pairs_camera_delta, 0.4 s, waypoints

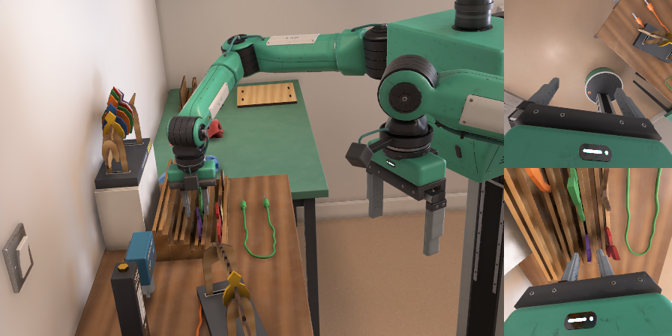R -135 103 1552, 8 90 43, 100 -8 -1, 34. L 214 83 903, 7 90 44, -46 -36 81, 110. Camera 852, -7 -90 -43

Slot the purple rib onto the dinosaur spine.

R: position x=+2 y=+0 z=-2 rotation rx=+0.1 ry=+0.5 rz=+0.2 grip=-34 | L: position x=+0 y=+0 z=+0
